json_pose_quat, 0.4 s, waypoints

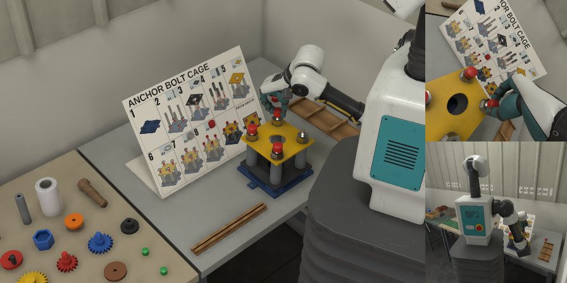R 379 -327 178, -7 -16 -98, 100 -5 -6, 19, tips 18 24 127, 20 57 125, 7 59 126, -10 41 66, -21 39 60. Base. Camera -81 942 1237, 35 -67 -66, -89 -45 -2
{"arm": {"position": [0.379, -0.327, 0.178], "rotation": [0.034, 0.721, 0.687, -0.081], "gripper": 0.019, "thumb": [0.018, 0.024, 0.127], "index": [0.020, 0.057, 0.125], "middle": [0.007, 0.059, 0.126], "ring": [-0.010, 0.041, 0.066], "little": [-0.021, 0.039, 0.060]}, "base": [0.000, 0.000, 0.000]}

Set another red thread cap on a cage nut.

{"arm": {"position": [0.379, -0.327, 0.169], "rotation": [0.035, 0.721, 0.687, -0.083], "gripper": 0.004, "thumb": [0.018, 0.037, 0.125], "index": [0.020, 0.052, 0.123], "middle": [0.006, 0.052, 0.123], "little": [-0.021, 0.039, 0.059]}}
